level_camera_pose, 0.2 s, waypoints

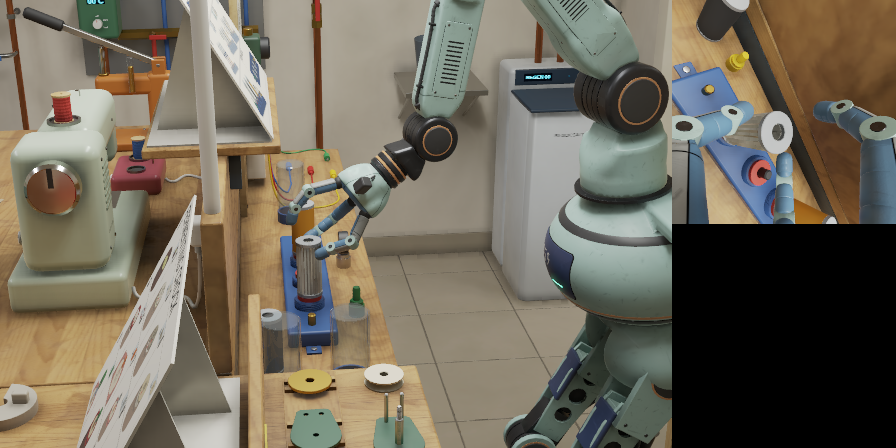R -53 622 1508, -78 59 -22, -52 -40 76, 64, tips 0 -40 147, 34 20 147, -35 20 147. Base. Camera 747, -1 37 93, 100 2 0
R487655627422559478448460576064t500500500i500500500m500500500 B500500500

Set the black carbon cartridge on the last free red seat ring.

R488650626422557476447459575066i501501500m499500500
